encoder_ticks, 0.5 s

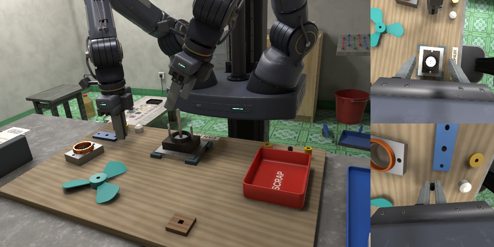R joints 16 41 27 103 -49 53 -59, 466 -184 48, 0 0 -100, -98 -17 0, 10. L joints -42 36 -33 99 34 52 83, 457 1 160, 1 -47 -89, -100 -1 0, 69. Torso joints 540. Base. Camera 1042 336 386, -80 -44 -40, -44 89 -9
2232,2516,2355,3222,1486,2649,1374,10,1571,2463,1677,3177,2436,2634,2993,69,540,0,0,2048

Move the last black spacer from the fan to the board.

2232,2516,2354,3222,1485,2648,1374,0,1625,2530,1713,3206,2501,2555,2901,69,541,0,0,2048
